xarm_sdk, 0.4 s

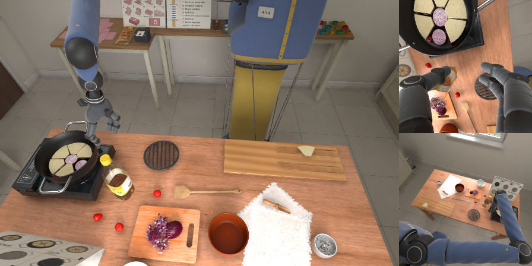R 695 -658 239, 11 -12 -99, -96 23 -13, 64, tips 0 -44 176, 15 42 178, -15 43 178. Base. Camera 1222 -150 970, -63 -13 -77, -17 98 -3
arm.set_servo_cartesian([694.8, -658.5, 239.4, -172.3, -5.1, -104.1])
arm.set_gripper_position(358)
arm.move_thumb(0.0, -44.1, 176.4)
arm.move_index(15.2, 42.4, 177.9)
arm.move_middle(-15.2, 42.7, 177.9)
base.move(0.0, 0.0, 0.0)

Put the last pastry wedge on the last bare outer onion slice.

arm.set_servo_cartesian([649.8, -566.0, 244.9, -175.5, -6.2, -83.7])
arm.set_gripper_position(361)
arm.move_thumb(0.0, -43.5, 176.4)
arm.move_index(15.2, 42.7, 178.0)
arm.move_middle(-15.2, 42.5, 178.0)
